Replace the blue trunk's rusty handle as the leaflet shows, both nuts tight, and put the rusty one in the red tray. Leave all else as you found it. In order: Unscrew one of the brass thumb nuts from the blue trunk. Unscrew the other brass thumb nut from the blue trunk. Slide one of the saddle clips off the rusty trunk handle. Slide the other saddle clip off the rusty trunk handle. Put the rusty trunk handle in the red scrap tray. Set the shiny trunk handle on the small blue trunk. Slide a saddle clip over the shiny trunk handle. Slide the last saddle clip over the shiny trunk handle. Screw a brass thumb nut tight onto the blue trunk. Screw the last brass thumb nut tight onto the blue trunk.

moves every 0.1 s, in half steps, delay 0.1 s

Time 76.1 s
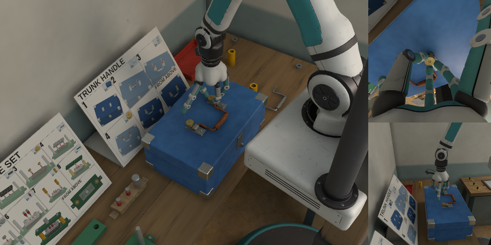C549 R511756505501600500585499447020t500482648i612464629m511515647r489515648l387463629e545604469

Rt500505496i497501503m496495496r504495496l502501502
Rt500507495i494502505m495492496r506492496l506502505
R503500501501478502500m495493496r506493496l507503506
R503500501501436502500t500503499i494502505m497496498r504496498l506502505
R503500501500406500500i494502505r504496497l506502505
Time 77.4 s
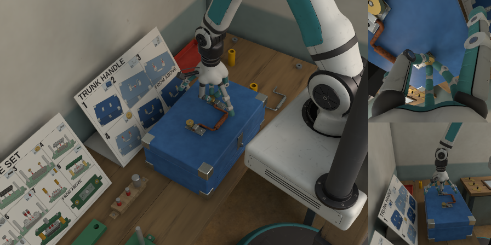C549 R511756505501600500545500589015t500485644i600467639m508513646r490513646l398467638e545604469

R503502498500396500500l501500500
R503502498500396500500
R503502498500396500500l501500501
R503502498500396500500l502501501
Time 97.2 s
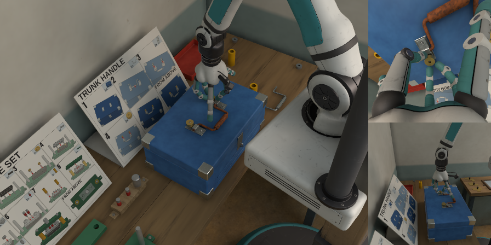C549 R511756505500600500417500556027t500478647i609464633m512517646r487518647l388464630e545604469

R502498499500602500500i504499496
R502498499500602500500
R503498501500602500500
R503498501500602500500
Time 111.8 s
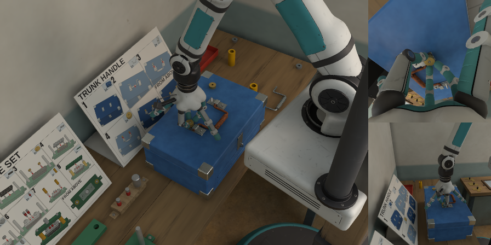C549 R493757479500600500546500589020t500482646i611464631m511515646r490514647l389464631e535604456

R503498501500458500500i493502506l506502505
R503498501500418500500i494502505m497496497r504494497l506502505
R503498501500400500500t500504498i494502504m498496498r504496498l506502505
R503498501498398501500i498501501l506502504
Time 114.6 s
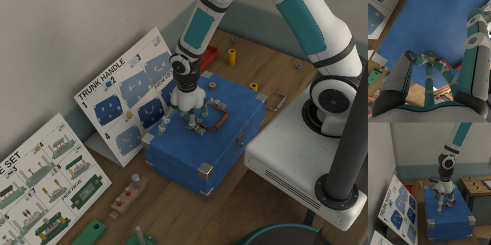C549 R493756479500600500574500432012t500487644i599468640m509513645r490511646l400468639e535604455

R503500501
R503498501500508500500t500498501i504499497m501500500r501501499l497499498
R504498502500544500500t500494502i509497493m502503501r499504501l491497494
R504498502500582500500t500491502i512496490m504505501r496507501l489496491
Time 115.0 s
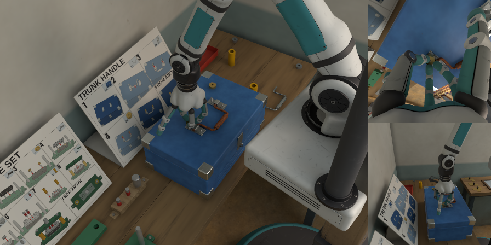C549 R493756479500600500564500423014t500486645i602467638m510513645r491512645l397467637e536604455

R503498501500600500500t500492502i510497492l490497492
R502498499500604500500m502503501r496505501
R502498499500602500500i503499497r498502501l497499497
R503498501500602500500
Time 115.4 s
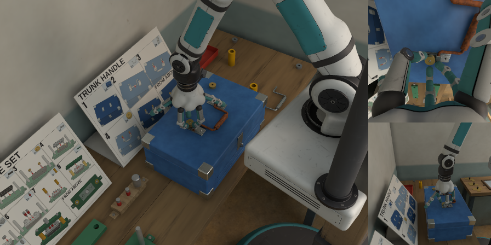C549 R493756479500600500493500400028t500478646i612464630m513517646r487518646l387464629e536604455

R503498501500602500500
R503498501500602500500l497499497
R504498499500602500500l496499496
R504500499500602500500l496499496
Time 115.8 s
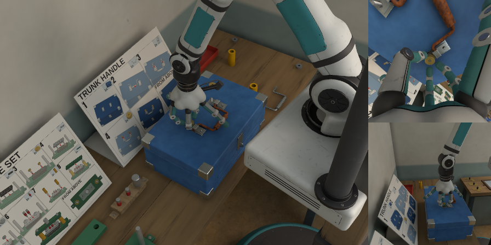C549 R493756479500600500425500434028t500478647i612464629m513518647r487518647l389464631e536603455

R503500501500602500500
R500498500499602498500l498499498
R502498499500602500500i500500501
R504498499500602500500
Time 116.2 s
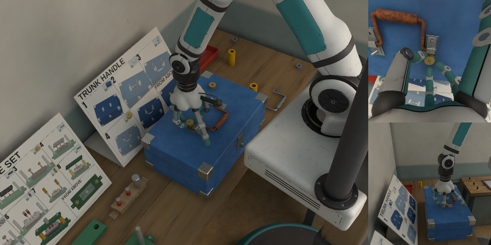C549 R492756479500600500400500505028t500478647i613463629m513518647r487518647l389464631e535604455

R504498499500602500500l497499497
R503498501500604500500
R503498501500602500500
R503498501500602500500
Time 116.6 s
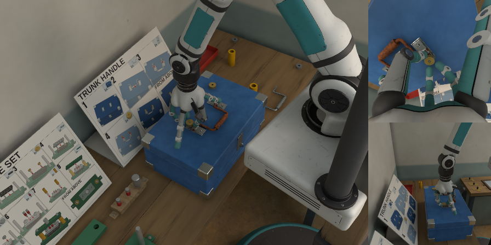C549 R493756479500600500432500573028t500478647i613463629m513518647r487518647l389464631e536604455

R503498501500602500500
R503498501500602500500
R503500501500602500500
R503500501500602500500
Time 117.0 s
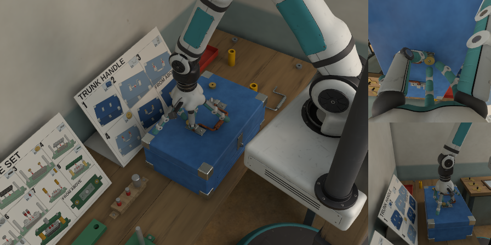C549 R493756479501600500503500600028t500478647i613464630m513518647r487518647l389464631e535604455

R503498501500602500500
R503498501501602502500
R504498499501602502500
R504498499500602500500
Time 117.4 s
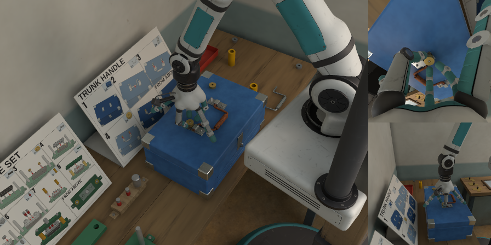C549 R493756479500600500572500570028t500478647i613464630m513518647r487518647l389464631e536604455

R503500501500602500500
R502502499500602500500
R502502499500602500500
R503500501500592500500
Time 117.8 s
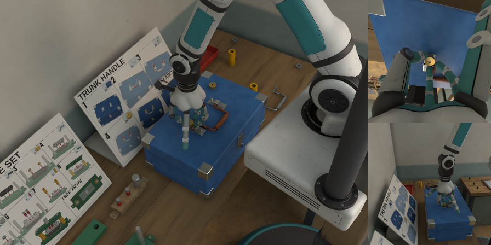C549 R493756479500600500600500500028t500478647i613464630m513518647r487518647l389464631e535604456

R503500501500556500500
hold
hold
Rr501499500l498499498
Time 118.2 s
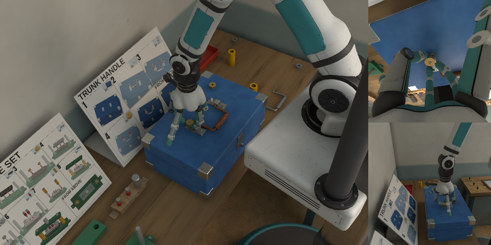C549 R493757479500600500597500475028t500478647i613464630m513518647r487518647l389464631e535604456

Rt500504500m498497500r503496500
Rt500505500m497496500r504496500
Rt500505500m497496500r504495500
Rt500505500r504495500
R503498501t500501499m499498499r502498499
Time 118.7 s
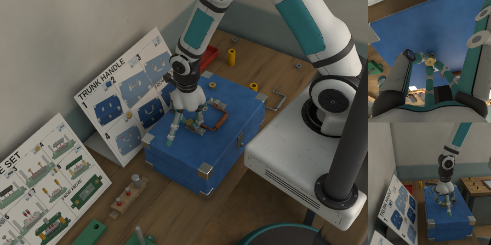C549 R493757479500600500597500475021t500482647i613464630m511515647r489515648l387463629e535604456

Rt500504497i499500501m497496497r503496497l501501501
Rt500507496i496501503m495494496r505494495l504502504
Rt500506497i493502506m496495497r504495496l507502506
R503498501500474500500l506502505
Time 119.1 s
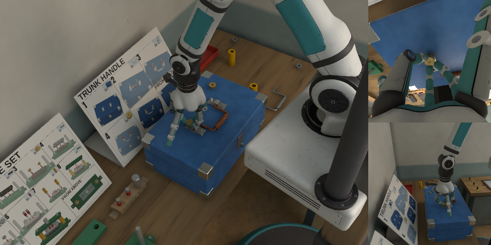C549 R493757479500600500597500475019t500483646i610464632m511514647r490514647l389464631e535604456

R503498501500432500500i494502505l506502505
R503498501500406500500i494502505m496495497r505495496l506502505
R503498501500398500500t500506497i494502505m496494497r506495496l506502505
R503498501498398501500i494502504l506502504
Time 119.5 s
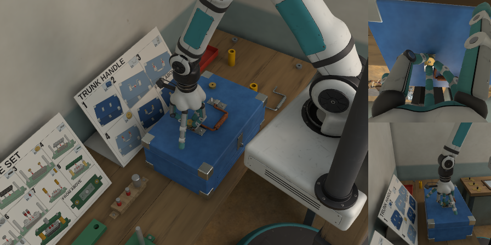C549 R493756479500600500596500527018t500483646i603466637m510514646r489513646l396466637e535604456

R503498501498398501500t500504498i499500500m498496498r504497498l501500501
R503500501499398503500i503499498r504497498l498499498
R502502499501398502500i501500499l499499499
R502502499500398500500l499500499
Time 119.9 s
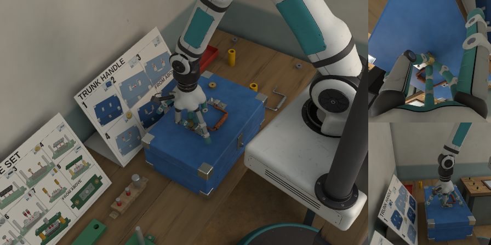C549 R493756479500600499550501586015t500485645i602467638m509513646r490512646l398467639e535604456

R502502499500396500500i501500499l501500500
R503502501500396500500i499500500
R504502499498398501500l502501501
R504502499498398501500
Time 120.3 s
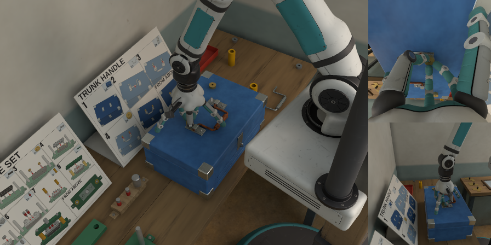C549 R493756479500600500475500597014t500485645i601467639m509513646r490512646l400467639e535604456

R504502499500398500500
R503502498500398500500
R503502498500398500500
R504502499500398500500
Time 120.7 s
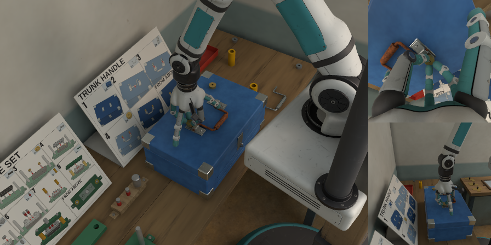C549 R493756479500600500415500552014t500486645i599467639m509513646r490512646l400468639e535604455

R504502499498396501500
R504502499498396501500
R504502499500398500500
R504502499501398502500
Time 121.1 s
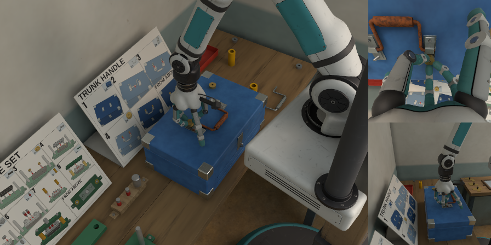C549 R493756479500600499403500477014t500486645i599467639m509512646r490512646l400468639e535604455

R504502499501398502500
R504502499500398500500
R503502501500398500500
R503504501500398500500
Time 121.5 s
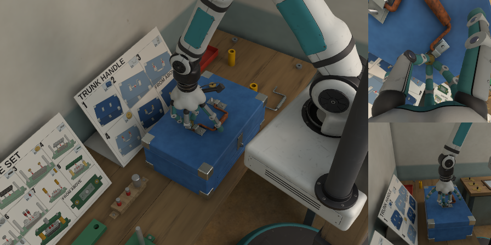C549 R493756479500600500446500416014t500486645i599467639m509512646r490512646l400468639e535604455

R504502499500396500500
R504502499500396500500
R503504501500398500500
R503504501500398500500
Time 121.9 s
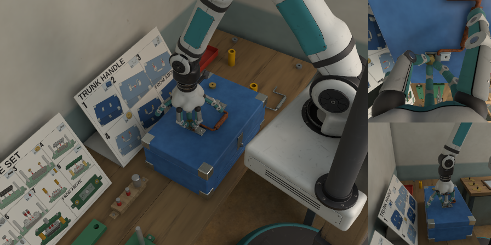C549 R493756479500600500521500402013t500487644i599467639m509513646r491512646l400468639e535604455

R503504501498398501500
R503504501498428501500
R503504501500470500500
hold
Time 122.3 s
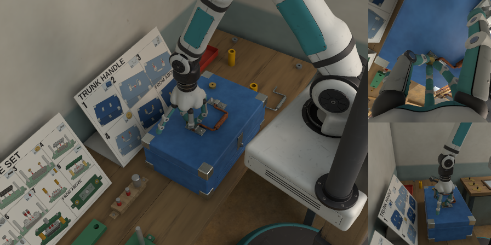C549 R493756479500600499573499431013t500487644i599467639m509513646r491512646l400468639e535604455

hold
R503500501i501500500r502498499l499500500
R503498501500508500500t500498501i505499497m500500499r500500499l496498497
R503498501500544500500t500494502i510497493m502503501r498504501l490497493
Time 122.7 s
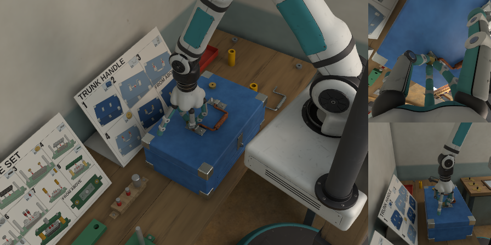C549 R493756479501600499572499431013t500487644i601467639m509512645r491512645l399467639e535604455

R503498501501582502500t500491502i511496491m504505501r496506501l488496491
R503500501500600500500t500492502i509497492m504506502
R504500499500602500500t500496501m503505501
R504498499500602500500i504499496m501502500l498499498
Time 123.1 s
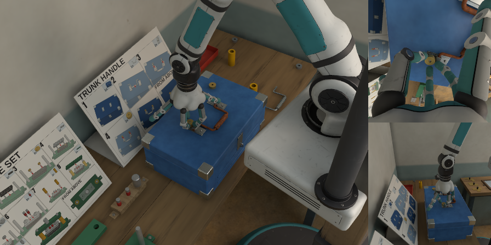C549 R493756479500600500512500401027t500478647i610464632m513518647r488517646l389464631e536604455

R504498499500602500500i504499496
R503498501500602500500l498499498
R503498501500602500500
R503498501500602500500
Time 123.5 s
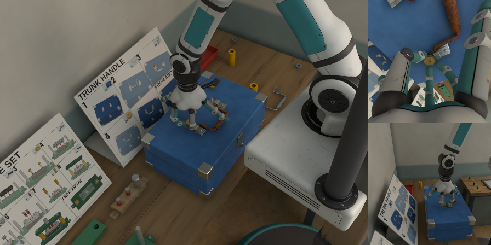C549 R493756479500600500439500421028t500478647i610464632m513518646r487518646l387463629e536603455

R503498501500602500500
R503498501500602500500
R502498499499602498500
R502500499499604498500
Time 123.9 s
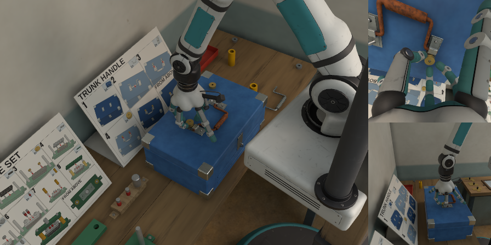C549 R493756479500600500401500486028t500478647i610464632m513518646r487518646l387463629e536603455

R503500501500604500500
R503498501500602500500
R503498501500602500500
R503498501500602500500
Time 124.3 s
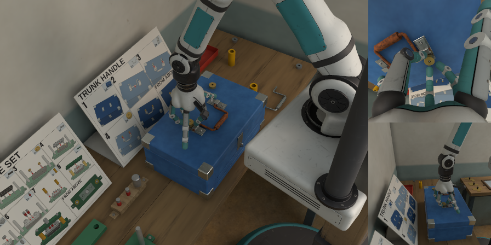C549 R493756479500600500419500559028t500478647i610464632m513518646r487518646l387463629e535604455

R504498499500602500500
R504498499500602500500
R503498501500602500500
R503498501500602500500
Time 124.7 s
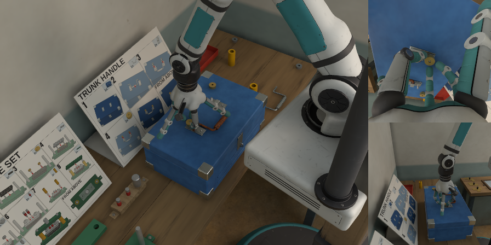C549 R493756479500600499484501599028t500478647i610464632m513518646r487518646l387463629e536604455

R503498501500602500500
R503498501500602500500
R503498501500602500500
R503500501500602500500
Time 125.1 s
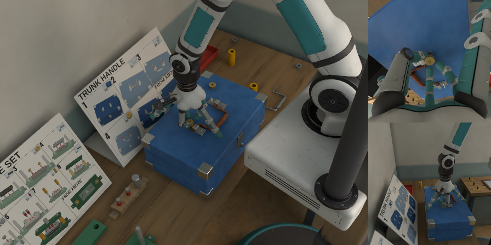C549 R493756479500600499557501582028t500478647i610464632m513518646r487518646l387463629e536604455

R503500501500602500500
R503500501500602500500
R503500498500602500500
R503502498500602500500
